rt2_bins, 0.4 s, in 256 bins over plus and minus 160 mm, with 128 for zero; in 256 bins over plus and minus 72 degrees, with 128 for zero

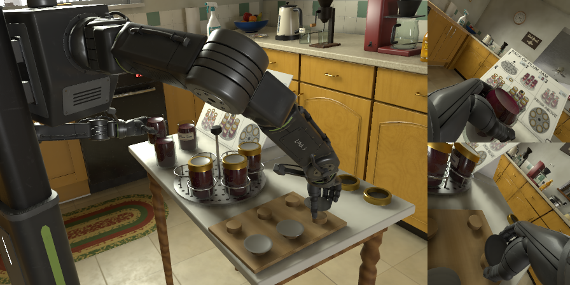R 344 -523 43, 0 -1 -100, 97 25 0, 50, tips 12 7 104, 18 70 105, 3 69 105, -10 64 102, -23 65 92. L 407 98 99, 38 -91 -17, -92 -39 0, 62, tips 11 -2 105, 17 -80 107, 3 -72 105, -10 -74 102, -23 -76 91. Base. Camera -354 -848 532, 68 62 -39, 65 -75 -7

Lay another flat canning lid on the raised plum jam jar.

0 142 177 168 128 128 128 143 128 128 128 128 128 128 128 128 128 128 128 128 128 128 128 144 79 169 128 128 79 106 128 128 128 129 127 129 128 128 128 128 128 128 127 127 128 128 128 128
